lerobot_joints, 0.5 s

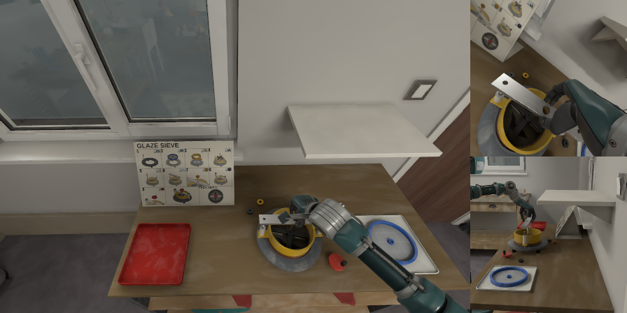R joints 3 49 -24 118 21 -65 42, 463 -230 181, 0 0 -100, 100 -2 0, 28, tips 15 25 124, 23 68 125, 6 68 125, -10 41 57, -21 41 52. Torso joints 857. Base. Camera 134 -9 821, 70 -3 -71, -4 -100 0
{"j1.pos": 2.8, "j2.pos": 49.1, "j3.pos": -24.3, "j4.pos": 117.7, "j5.pos": 21.2, "j6.pos": -65.0, "j7.pos": 42.0, "grip.pos": 30, "thumb_x.pos": 15.1, "thumb_y.pos": 24.5, "thumb_z.pos": 124.0, "index_x.pos": 23.1, "index_y.pos": 68.1, "index_z.pos": 125.2, "middle_x.pos": 6.1, "middle_y.pos": 67.9, "middle_z.pos": 125.0, "ring_x.pos": -9.7, "ring_y.pos": 41.3, "ring_z.pos": 57.0, "little_x.pos": -21.4, "little_y.pos": 41.0, "little_z.pos": 52.1, "t1.pos": 856.9, "forward.pos": 0.0, "left.pos": 0.0, "turn_left.pos": 0.0}

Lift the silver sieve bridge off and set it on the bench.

{"j1.pos": 3.4, "j2.pos": 49.6, "j3.pos": -23.9, "j4.pos": 118.8, "j5.pos": 22.2, "j6.pos": -66.4, "j7.pos": 42.0, "grip.pos": 14, "thumb_x.pos": 17.8, "thumb_y.pos": 48.6, "thumb_z.pos": 116.2, "index_x.pos": 21.7, "index_y.pos": 55.8, "index_z.pos": 122.0, "middle_x.pos": 6.1, "middle_y.pos": 55.9, "middle_z.pos": 120.5, "ring_x.pos": -10.1, "ring_y.pos": 43.7, "ring_z.pos": 55.2, "little_x.pos": -21.3, "little_y.pos": 41.8, "little_z.pos": 50.7, "t1.pos": 857.0, "forward.pos": 0.1, "left.pos": -0.1, "turn_left.pos": 0.0}
